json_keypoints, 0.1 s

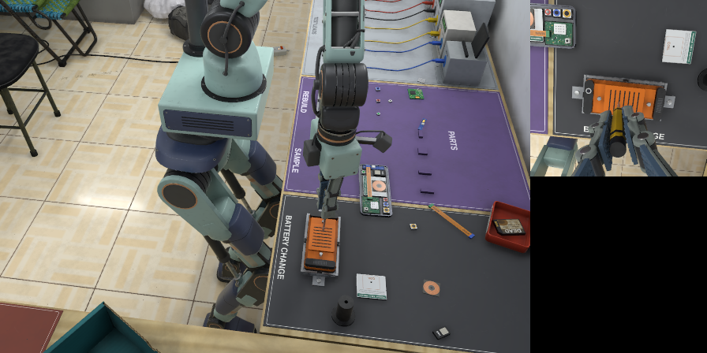R 266 -291 120, 0 0 -100, 37 -93 -1, 13. Base. Camera 246 -943 856, -11 69 -72, 99 15 0
{"arm": {"points": [265.9, -291.3, 240.0, 259.3, -275.1, 120.1, 271.7, -306.2, 119.9]}, "base": [0.0, 0.0, 0.000]}

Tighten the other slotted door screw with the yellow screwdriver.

{"arm": {"points": [266.0, -306.0, 241.4, 257.7, -299.1, 121.4, 272.8, -312.3, 121.3]}, "base": [0.1, 0.1, 0.000]}
